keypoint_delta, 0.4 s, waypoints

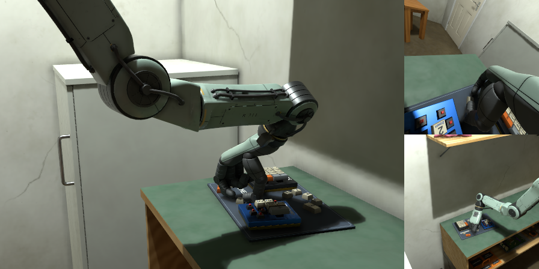R 78 383 968, 0 100 0, -76 0 65, 9, tips 22 36 129, 23 77 131, 8 52 89, -13 48 79. Camera 394, 0 23 97, 100 2 0

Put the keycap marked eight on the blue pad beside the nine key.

R500502500497500503504500497t500501500i500498500m500500499r500500500
